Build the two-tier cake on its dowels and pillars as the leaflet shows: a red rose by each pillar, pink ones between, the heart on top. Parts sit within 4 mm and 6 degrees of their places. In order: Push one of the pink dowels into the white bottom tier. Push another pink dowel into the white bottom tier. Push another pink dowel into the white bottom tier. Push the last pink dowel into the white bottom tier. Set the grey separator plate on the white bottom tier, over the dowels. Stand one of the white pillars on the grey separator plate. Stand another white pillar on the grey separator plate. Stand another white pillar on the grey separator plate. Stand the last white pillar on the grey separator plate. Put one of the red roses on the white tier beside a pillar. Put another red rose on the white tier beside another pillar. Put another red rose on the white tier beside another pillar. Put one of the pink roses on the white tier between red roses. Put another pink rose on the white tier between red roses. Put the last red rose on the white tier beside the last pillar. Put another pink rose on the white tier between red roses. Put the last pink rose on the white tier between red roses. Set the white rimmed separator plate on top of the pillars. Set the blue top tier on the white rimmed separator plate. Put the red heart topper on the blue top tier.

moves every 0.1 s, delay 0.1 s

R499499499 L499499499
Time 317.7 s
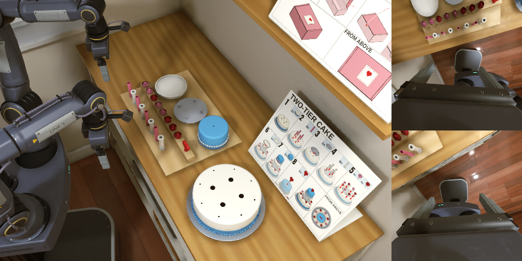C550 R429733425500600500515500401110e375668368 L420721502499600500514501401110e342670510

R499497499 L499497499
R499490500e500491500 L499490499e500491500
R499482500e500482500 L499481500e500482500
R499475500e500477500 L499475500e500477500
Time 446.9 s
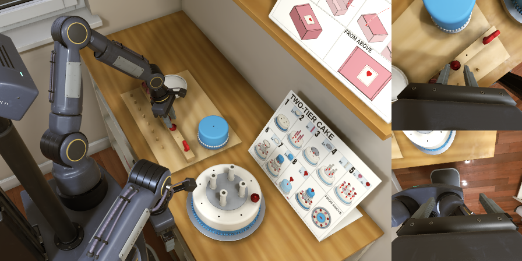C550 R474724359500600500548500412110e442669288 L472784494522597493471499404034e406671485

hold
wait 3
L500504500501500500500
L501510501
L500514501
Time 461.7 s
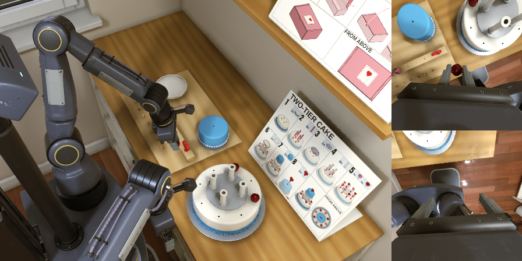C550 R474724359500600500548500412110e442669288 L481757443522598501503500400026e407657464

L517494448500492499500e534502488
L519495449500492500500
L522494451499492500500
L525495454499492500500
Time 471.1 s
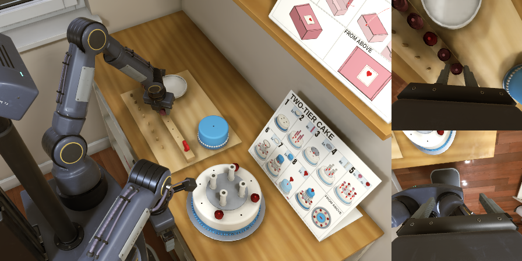C550 R474724359500600500548500412110e442669288 L462792515506597522596500471034e419670481

L499499499
L499499499500500500497
L499499499500500500496
hold
L500500500500500500497
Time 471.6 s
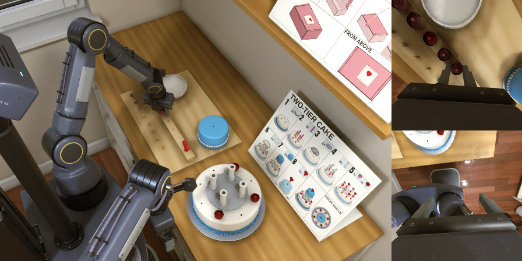C550 R474724359500600500548500412110e442669288 L461792515506597522596500471030e419670481

hold
L499499500500500500497
hold
hold
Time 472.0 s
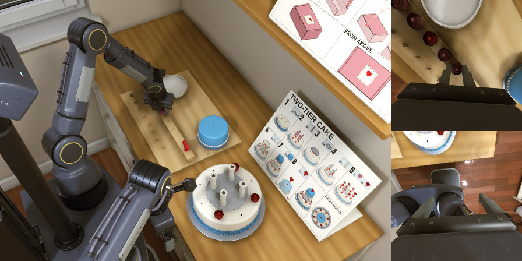C550 R474724359500600500548500412110e442669288 L461792515506597522596500471027e419670481

L500496499
L500490499
L500481499
L500473499
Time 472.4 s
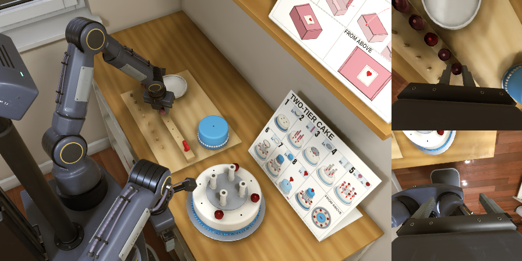C550 R474724359500600500548500412110e442669288 L462790515506597522596500472026e418670480

L504466494500503499500
L512461485500506499500
L521463475500510500500
L530472467500513500500
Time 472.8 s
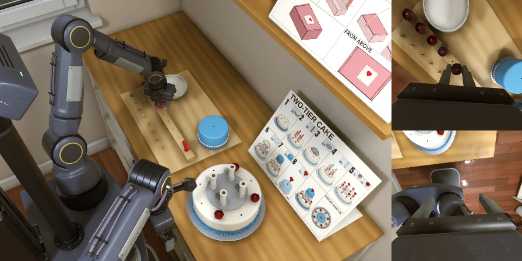C550 R474724359500600500548500412110e442669288 L467774510509597521593500464026e409663474

L534483462500515500500
L536490459500515500500
L537494458500516500500
L536496459500516500500
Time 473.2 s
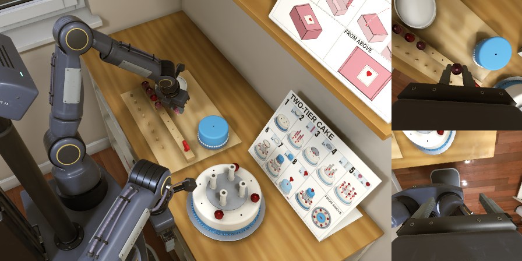C550 R474724359500600500548500412110e442669288 L482769493513597519583500444026e414662471

L536496460500516500500
L537495459500516500500
L536495459500516500500
L536496458500516500500e524509497
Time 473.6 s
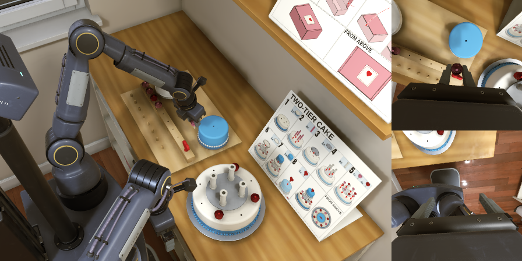C550 R474724359500600500548500412110e442669288 L498767477516597516568500427026e424664468

L537496458499517499500
L536496459499516499500
L535495460500516500500
L536495458500517500500
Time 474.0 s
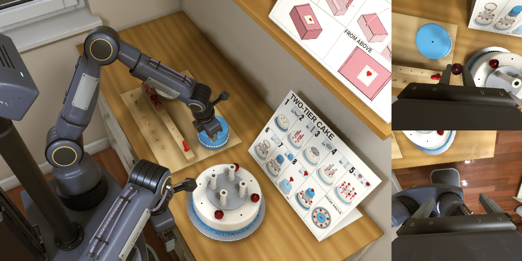C550 R474724359500600500548500412110e442669288 L514766459520597511549500413026e435669466

L536495459500516499500
L536495459500516499500
L536496458500516500500
L536499459500516500500
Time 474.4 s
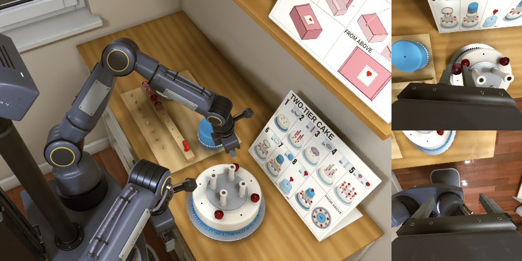C550 R474724359500600500548500412110e442669288 L529764442521598506527500404026e448675460

L532504462500515499500
L528509468500513499500
L520512477500509499500
L510512488500505499500
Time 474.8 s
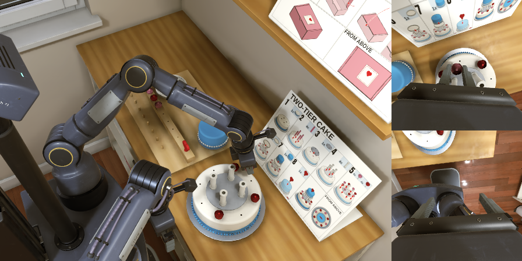C550 R474724359500600500548500412110e442669288 L541767430522598502510500400026e457682455

L503509496
L499504500
hold
hold
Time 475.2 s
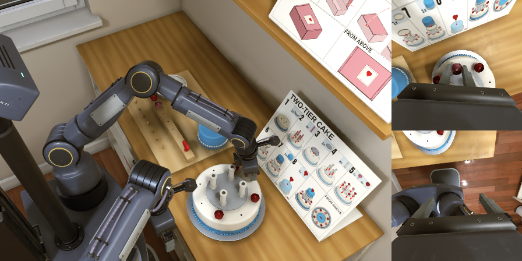C550 R474724359500600500548500412110e442669288 L543770427523597502507500400026e460685453

hold
hold
hold
L498499501
hold
hold
L499499501
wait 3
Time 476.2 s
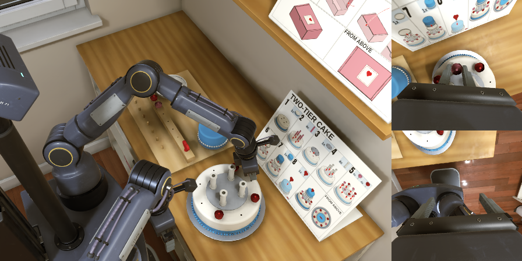C550 R474724359500600500548500412110e442669288 L543770428523597502507500400026e460685453

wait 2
L499503501
L499506501
L499508501
L499508501
L499510501e505508504
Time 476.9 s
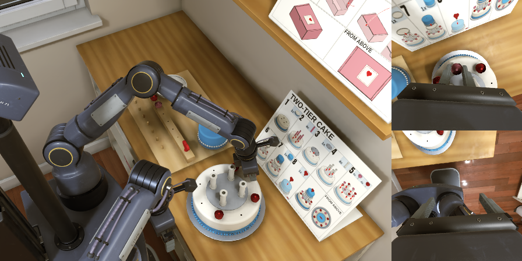C550 R474724359500600500548500412110e442669288 L543773428523597502507500400026e461686453

L499511500e505508504
L499512500e505507501
L499511500e504505499
L499507500
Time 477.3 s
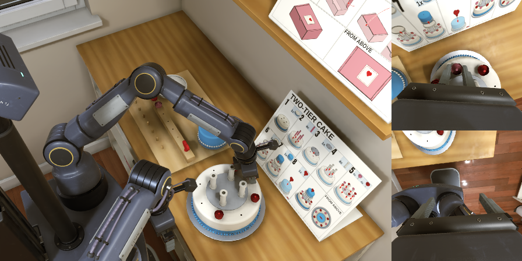C550 R474724359500600500548500412110e442669288 L543778428523597502507500400026e463689454

hold
hold
L498499501500500501508
hold
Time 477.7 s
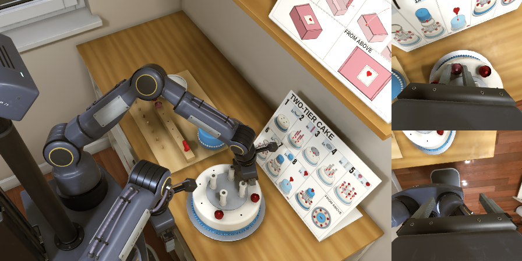C550 R474724359500600500548500412110e442669288 L543779428523597502507500400026e463689454

hold
L499499500
hold
hold
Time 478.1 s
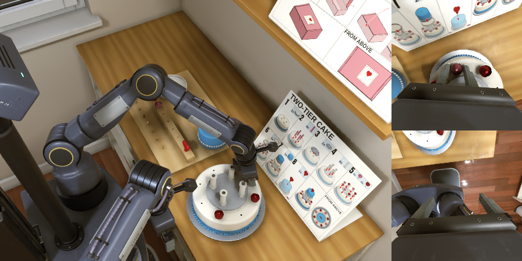C550 R474724359500600500548500412110e442669288 L543779428522598502507500400034e463690454

L499498500
L499492501
L498483502
L494468506500498499500
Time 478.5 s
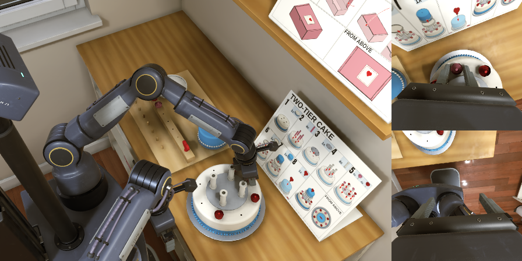C550 R474724359500600500548500412110e442669288 L543776428522598502507500400034e462688454

L488459511500496500500
L479461522500493500500
L471471533500489500500
L464485541500486500500
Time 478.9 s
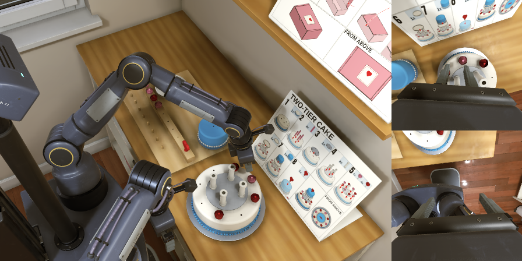C550 R474724359500600500548500412110e442669288 L537762435522597504515500401034e455681457

L462498542499485500500
L461505544500484500500
L462508543500485501500
L461508543500485501500e471489516
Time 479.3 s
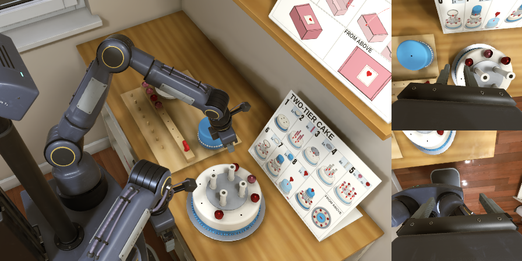C550 R474724359500600500548500412110e442669288 L520762454521597509538500407034e438670465

L460508544500484500500
L461508542500485500500
L461509543500485500500
L462508542500485500500
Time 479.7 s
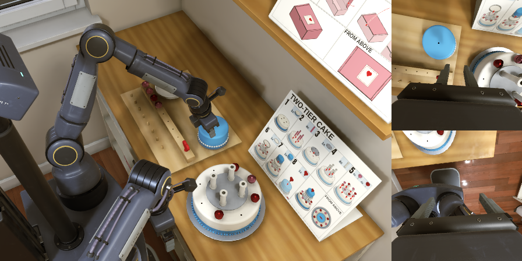C550 R474724359500600500548500412110e442669288 L503766472519597513557499418034e426666470

L461508543500484500500
L462508542500485501500
L461508543500484501500
L461508543500485500500
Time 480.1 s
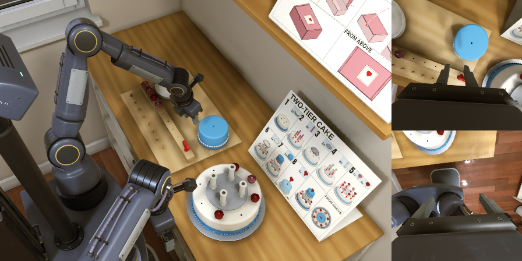C550 R474724359500600500548500412110e442669288 L487769490515598516574500433034e417664472

L461508542500485500500
L461508542500485500500
L461508542501485500500
L460511543501485500500
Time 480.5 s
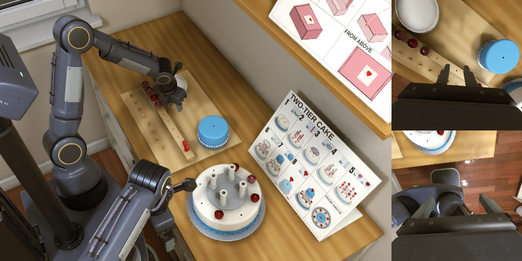C550 R474724359500600500548500412110e442669288 L473773506512598519586499449034e412663474

L463513540500485500500e491506512
L467517536500486500500e495508514
L473519529500489500500
L484518517501494500500
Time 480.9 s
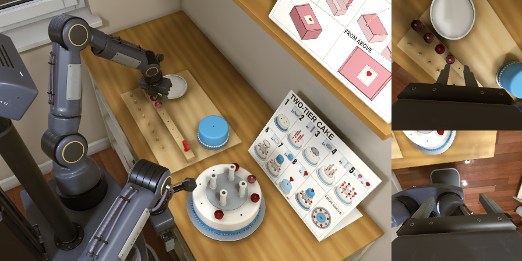C550 R474724359500600500548500412110e442669288 L457780523508598521595499469034e408666480

L492514508
L498507501500499500500
L499502500
hold
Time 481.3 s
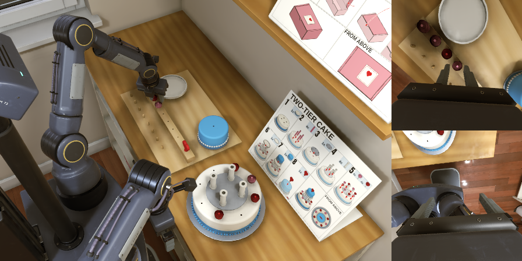C550 R474724359500600500548500412110e442669288 L455784525507598521596499471034e409668482

hold
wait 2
L500499498
hold
hold
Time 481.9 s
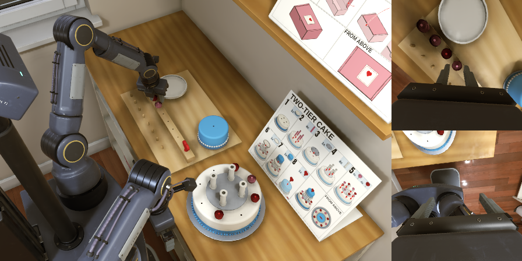C550 R474724359500600500548500412110e442669288 L456784524507598521596499471034e409668481

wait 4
L500505500
L501510500501501501500
L500514500
L500514500
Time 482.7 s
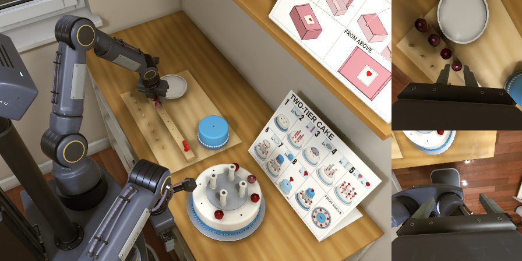C550 R474724359500600500548500412110e442669288 L456786525507597521596500471034e411669482

L499513500
L499510499
L500505499
hold
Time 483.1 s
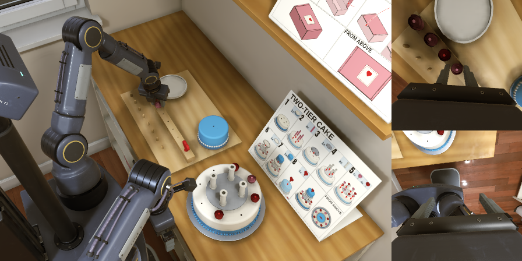C550 R474724359500600500548500412110e442669288 L456792525506597522596501470034e415672484

hold
L499499499500500500497
hold
hold
hold
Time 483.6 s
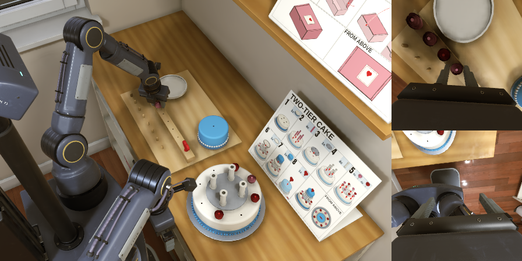C550 R474724359500600500548500412110e442669288 L456792525506597522596501470031e415672484

L499499500500500500497
hold
L499499499500500500497
hold
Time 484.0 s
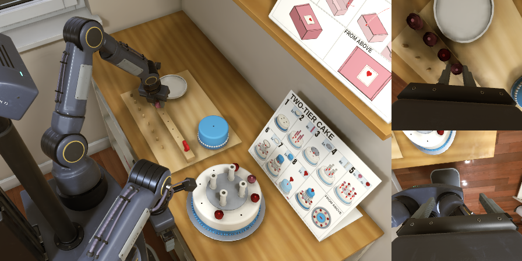C550 R474724359500600500548500412110e442669288 L456792525506597522596501470028e415672485

L500498499
L500493500
L500485500
L499476499
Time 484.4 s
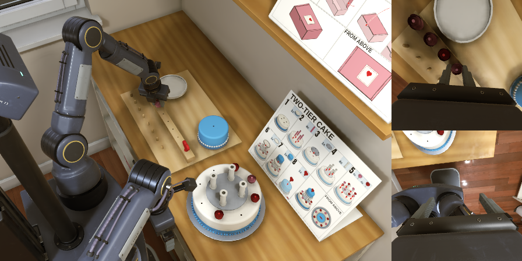C550 R474724359500600500548500412110e442669288 L456790525506597522596501470026e413671483

L501468496500501500497
L506462487500504500496
L513460476500508500508
L519465464500511500500
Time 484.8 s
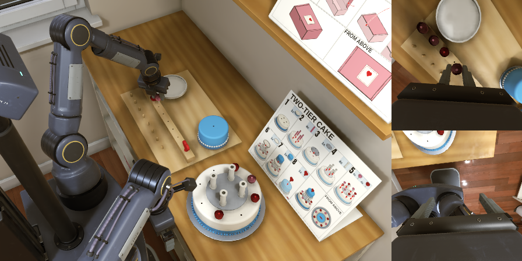C550 R474724359500600500548500412110e442669288 L459775520507597521594501465026e406664476

L524475457500514500500
L527484453500515500500
L528489452499516500500
L528491451499516500500
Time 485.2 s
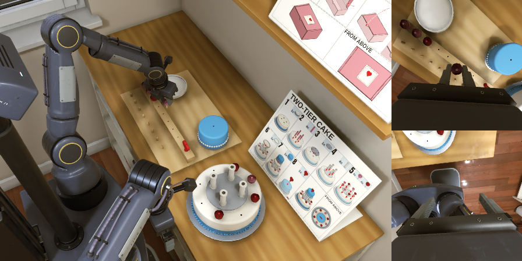C550 R474724359500600500548500412110e442669288 L468768504511597520586501449026e405661472

L527493451500515500500
L528493450500516499500e510500497
L528493451499516499500e512502498
L528492451499516500500
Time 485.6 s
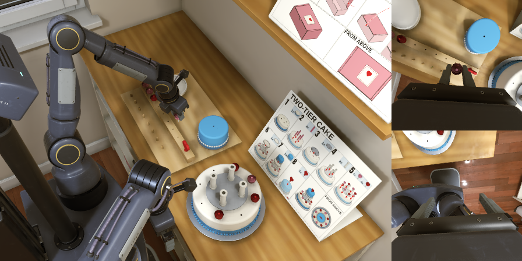C550 R474724359500600500548500412110e442669288 L482764481516597516570500429026e410660469

L528492451500516500500
L527492451500516500500
L527493450500516499500
L527493451499516499500
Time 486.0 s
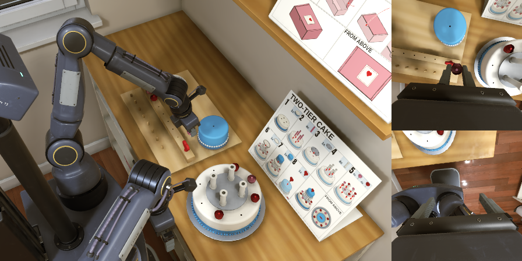C550 R474724359500600500548500412110e442669288 L494761461519597512552501415026e418661466

L527492451499516500500
L527492451500516500500
L527492451500516500500
L527492450500516499500
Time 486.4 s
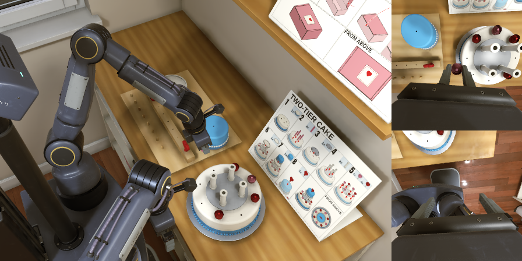C550 R474724359500600500548500412110e442669288 L506758441521598507531500405026e429663462

L527492451500516499500e529511489
L527492451500516499500
L526493453499515500500
L526494451499516500500
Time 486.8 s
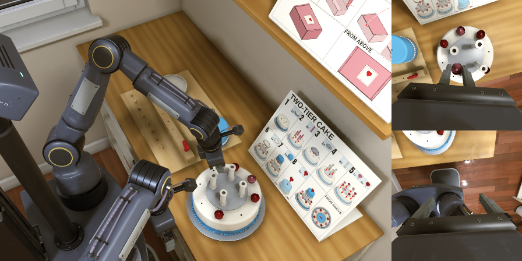C550 R474724359500600500548500412110e442669288 L518755421522597502509500400026e442668456

L526497450500516499500
L525507453500515499500
L523518458500514499500
L517529470500510499500
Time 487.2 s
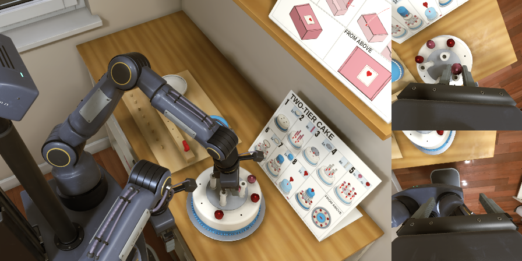C550 R474724359500600500548500412110e442669288 L529758401522598497487500401026e455676446

L509533481500506499500
L503527492
L500518498499501500500
L499508501
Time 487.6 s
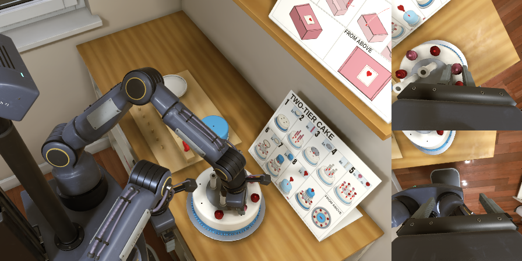C550 R474724359500600500548500412110e442669288 L532770396522597496481500402026e461682443

hold
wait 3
L498499501
L498499502
hold
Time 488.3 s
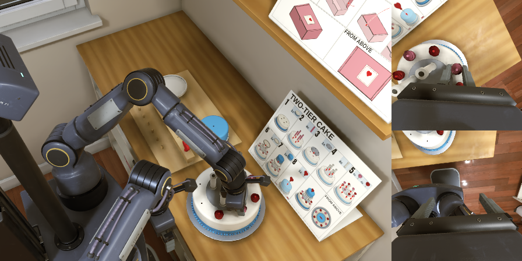C550 R474724359500600500548500412110e442669288 L532770396522597495481500402026e461682443

hold
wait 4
L499503500
L500506501501500499500
L500507501e504505501
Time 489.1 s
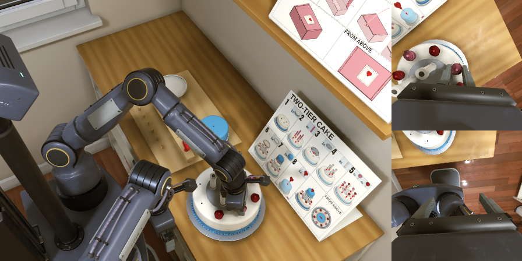C550 R474724359500600500548500412110e442669288 L532771396522597495481500402026e461683443

L500506500e503505502
L499509500
L498512500
L498512501
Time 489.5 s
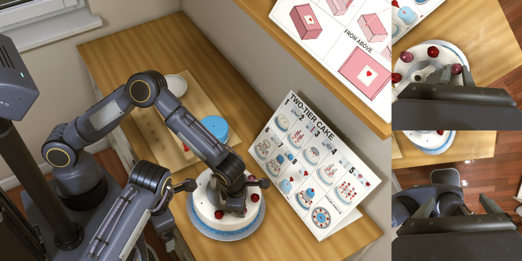C550 R474724359500600500548500412110e442669288 L532776396523597496481501402026e463685443

L499510501
L499506500
hold
hold
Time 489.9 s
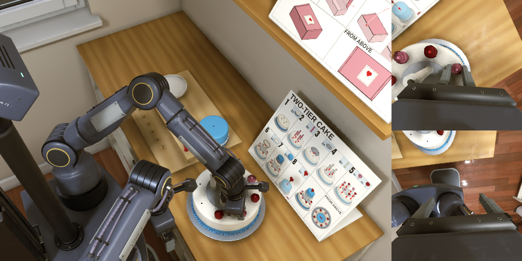C550 R474724359500600500548500412110e442669288 L532779396523597496481501402026e464686442

hold
hold
L499499501500500500510
L499499501500500500508
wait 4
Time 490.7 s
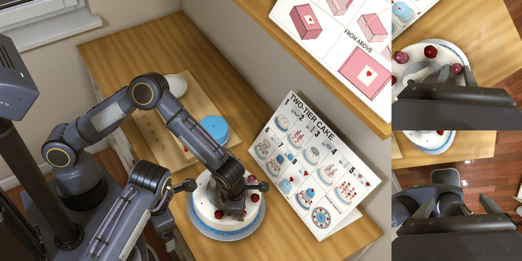C550 R474724359500600500548500412110e442669288 L532779397522597496481501402034e464686442

hold
L498494500
L498486501
L497472504500499500500
L495460508500498500500
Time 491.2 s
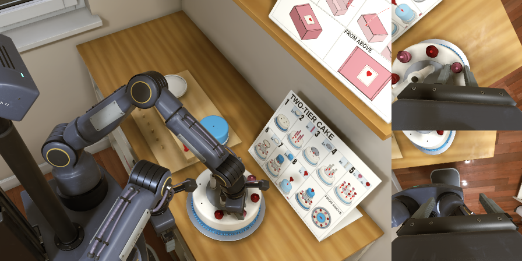C550 R474724359500600500548500412110e442669288 L532774397522597496482501402034e462684443

L489454517500495500500
L483457527500492500500
L477467538500489500500
L473479545500486500500
